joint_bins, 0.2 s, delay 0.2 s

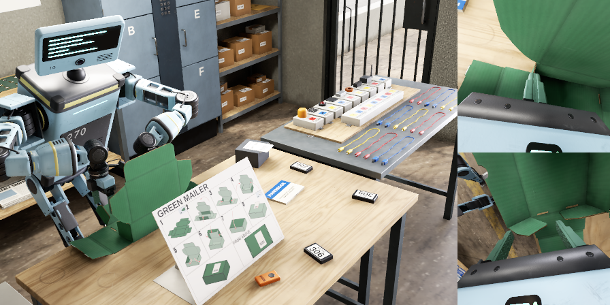R joints 117 51 -97 117 -92 85 -16, 444 -225 96, -1 0 -100, 99 -13 -1, 87. L joints 106 16 -97 103 -148 78 90, 573 -2 85, 71 -9 -70, -11 -99 1, 0. Torso joints 407. Base. Camera 1739 -1176 1021, -55 71 -44, 81 59 -5

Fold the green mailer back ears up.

129 122 125 110 131 125 116 184 127 128 128 127 128 127 128 0 129 128 128 128
